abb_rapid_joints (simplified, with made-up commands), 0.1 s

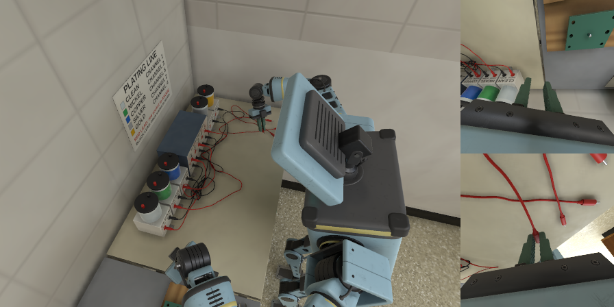R joints 104 78 -103 81 111 -89 -132, 372 -525 66, -28 32 -91, -75 -66 0, 11. L joints 129 67 -105 118 85 -68 33, 496 302 221, 40 -14 -90, 34 94 0, 26. Torso joints 469. Base. Camera 265 535 1109, 17 -62 -77, -96 -27 1
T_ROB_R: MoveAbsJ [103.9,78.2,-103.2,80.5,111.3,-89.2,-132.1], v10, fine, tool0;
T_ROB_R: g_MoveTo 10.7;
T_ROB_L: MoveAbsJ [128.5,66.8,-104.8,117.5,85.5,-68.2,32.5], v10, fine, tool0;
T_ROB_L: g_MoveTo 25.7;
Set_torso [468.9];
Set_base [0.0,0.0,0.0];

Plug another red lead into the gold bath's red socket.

T_ROB_R: MoveAbsJ [106.3,78.2,-103.5,76.5,115.3,-87.3,-121.6], v200, fine, tool0;
T_ROB_R: g_MoveTo 0.0;
T_ROB_L: MoveAbsJ [128.8,66.9,-104.6,117.7,85.6,-68.4,32.6], v20, fine, tool0;
Set_torso [468.0];
